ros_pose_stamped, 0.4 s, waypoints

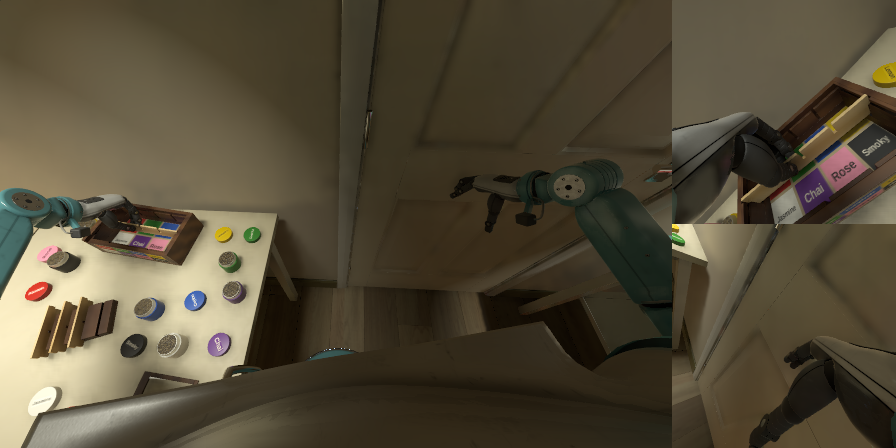R 423 -400 140, 0 0 -100, 96 29 0, 96, tips 15 -12 123, 21 106 124, 4 106 125. L 567 487 66, -2 0 -100, -95 31 2, 0, tips 15 -38 124, 24 -52 125, 6 -53 125. Base. Head -9 57. Camera 129 -11 621, 53 -8 -84, -16 -99 0
right_pose: {position: {x: 0.4226, y: -0.4003, z: 0.1398}, orientation: {x: -0.594, y: -0.804, z: -0.001, w: 0.000}}
right_gripper: {position: 0.0960}
right_thumb: {thumb_x: 0.0150, thumb_y: -0.0120, thumb_z: 0.1231}
right_index: {index_x: 0.0212, index_y: 0.1056, index_z: 0.1243}
right_middle: {middle_x: 0.0041, middle_y: 0.1063, middle_z: 0.1253}
left_pose: {position: {x: 0.5666, y: 0.4873, z: 0.0665}, orientation: {x: 0.589, y: -0.808, z: -0.007, w: 0.007}}
left_gripper: {position: 0.0000}
left_thumb: {thumb_x: 0.0151, thumb_y: -0.0383, thumb_z: 0.1240}
left_index: {index_x: 0.0238, index_y: -0.0522, index_z: 0.1247}
left_middle: {middle_x: 0.0060, middle_y: -0.0529, middle_z: 0.1248}
base: {forward: 0.0000, left: 0.0000, turn_left: 0.000}
head: {pan: -0.157, tilt: 0.999}

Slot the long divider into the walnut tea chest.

right_pose: {position: {x: 0.4228, y: -0.4002, z: 0.1398}, orientation: {x: -0.594, y: -0.804, z: -0.001, w: 0.000}}
left_pose: {position: {x: 0.5652, y: 0.4874, z: 0.0637}, orientation: {x: 0.585, y: -0.811, z: 0.017, w: -0.012}}
left_thumb: {thumb_x: 0.0165, thumb_y: -0.0503, thumb_z: 0.1192}
left_index: {index_x: 0.0225, index_y: -0.0468, index_z: 0.1226}
left_middle: {middle_x: 0.0055, middle_y: -0.0481, middle_z: 0.1222}
